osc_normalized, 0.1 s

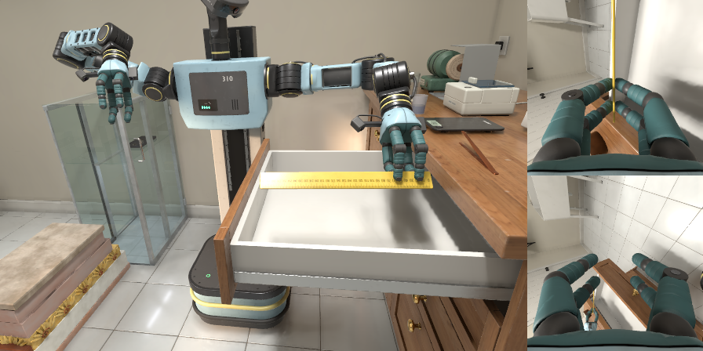R 480 -150 410, 67 24 -70, -66 -24 -71, 44, tips 19 -30 131, 19 30 131, -19 31 131, -19 -31 131. L 611 488 307, 73 5 -68, -68 -6 -73, 0, tips 19 5 131, 19 -8 131, -19 -8 131, -19 5 130. Camera 1192 322 553, -91 -16 -39, -15 99 -5

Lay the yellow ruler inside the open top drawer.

[0.000, 0.000, 0.000, 0.000, 0.000, 0.000, 0.21, 0.000, 0.000, 0.000, 0.000, 0.000, 0.000, 0.000, 0.000, 0.000, 0.000, 0.000, 0.000, 0.028, 0.001, -0.123, 0.002, -0.012, -0.014, 1.00, 0.000, 0.000, 0.000, 0.000, 0.000, 0.000, 0.000, 0.000, 0.000, 0.000, 0.000, 0.000]
